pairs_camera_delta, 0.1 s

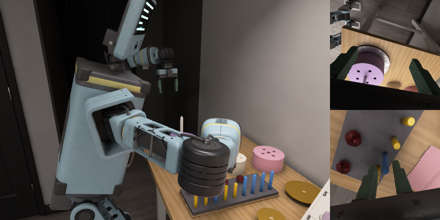R 186 262 813, 2 94 33, 84 16 -52, 26. L 19 -116 1321, 7 98 19, 93 -13 33, 90. Base. Camera 1478, -1 -95 -33

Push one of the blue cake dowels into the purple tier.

R: position x=-1 y=+3 z=+1 | L: position x=+0 y=+1 z=+0 rotation rx=+0.0 ry=+0.0 rz=+0.1 | base forward=+0 left=+0 turn_left=+0.0
